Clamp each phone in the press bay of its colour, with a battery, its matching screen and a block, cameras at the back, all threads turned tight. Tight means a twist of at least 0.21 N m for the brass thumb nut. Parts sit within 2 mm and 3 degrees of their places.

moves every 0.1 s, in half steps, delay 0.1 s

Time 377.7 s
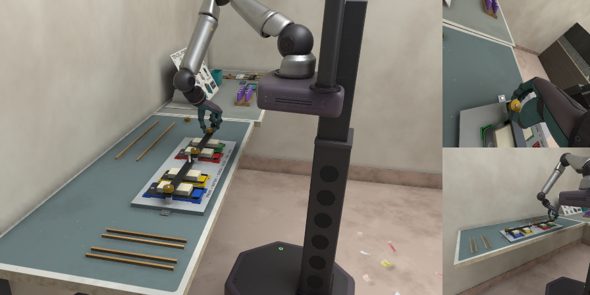C523 R489630596500600500584500554020t515529624i523564625m505564625r490543556l478542551e500507618

R504498501500554500500
R504498501500556500500
R504498501500554500500
R504498501500554500500
R504498501500554500500
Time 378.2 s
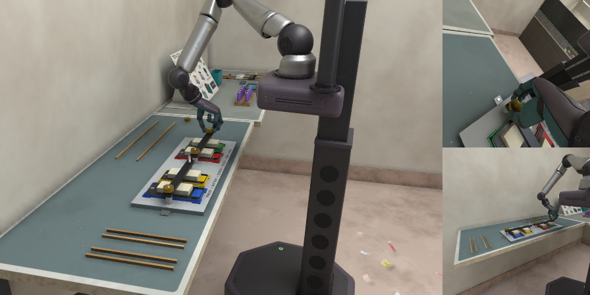C523 R489630596501600500598499520020t515529624i523564625m505564625r490543556l478542551e503509622

R504498501500542500500
hold
hold
hold
hold
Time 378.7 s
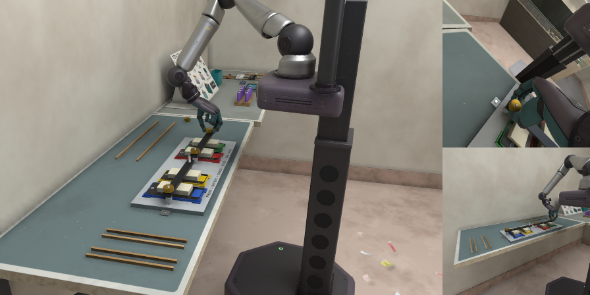C523 R489630596501600500600499498020t515529624i523564625m505564625r490543556l478542551e505510625

R504498501500516500500
R504498501500532500500
R504498501500546500500
R506498501502552502500
R506498501502554502500
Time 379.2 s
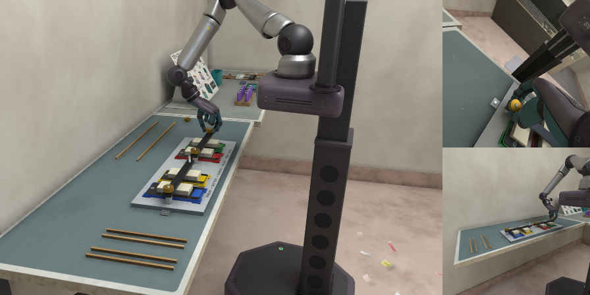C523 R489630596501600500598499482020t515529624i523564625m505564625r490543556l478542551e508510628

R504498501500554500500
R504498499500554500500
R504498499500554500500
R504498499500554500500e544508534
R504498499500554500500e556518546
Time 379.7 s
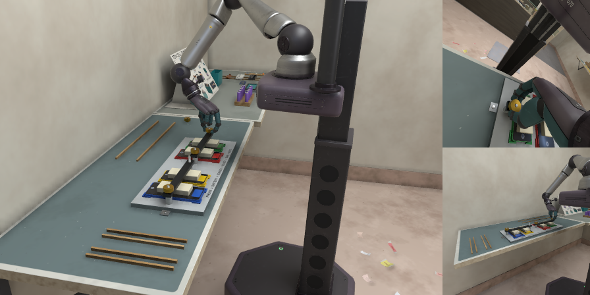C523 R489630596500600501585500448020t515529624i523564625m505564625r490543556l478542551e514510632

R504498499500554500500e563526550
R504498499500554500500e567528550
R504498499500554500500e568528545
R504498499500552502500e570530543
R504496499500538502500t505533486i498483494
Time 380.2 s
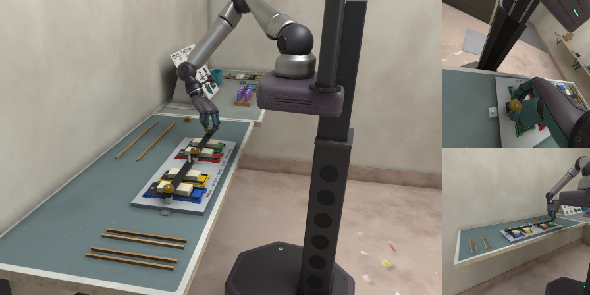C523 R489630596501600500561500421020t514529624i523564625m505565625r490543556l478542551e526516642

hold
R504496499500510500500
hold
hold
hold
